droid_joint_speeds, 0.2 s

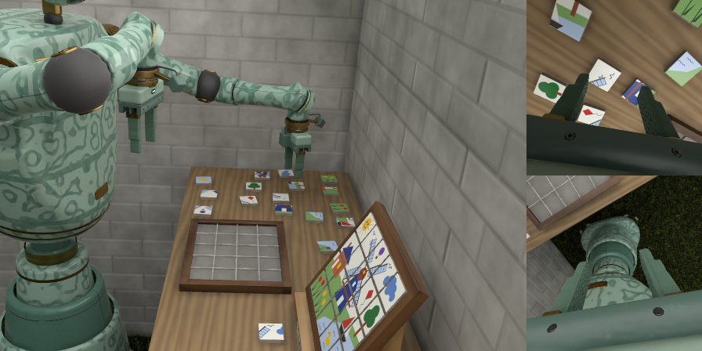R joints 115 29 -84 131 147 -111 139, 302 -84 1103, 0 -1 -100, 0 -100 1, 60. L joints 59 46 -47 74 101 -116 89, 544 395 882, 0 0 -100, 56 -83 0, 60. Torso joints 330. Base. Camera 759 -1062 1504, -19 90 -40, 97 23 5

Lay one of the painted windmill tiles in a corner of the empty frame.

[0.00, 0.02, 0.00, 0.01, 0.00, 0.00, -0.01, 0.45, 0.00, 0.00, 0.00, 0.01, 0.00, -0.01, 0.01, 0.45, 0.000, 0.105, 0.012, -0.22]
